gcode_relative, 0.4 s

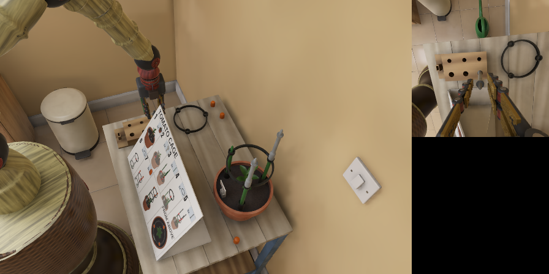R 557 53 840, 0 0 -100, 90 -43 0, 34. Base. Camera 104 -633 1838, 42 39 -82, 72 -70 4

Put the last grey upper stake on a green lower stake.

G91 G1 X0.0 Y0.0 Z0.0 A0.0 B0.0 C0.0 S0.0
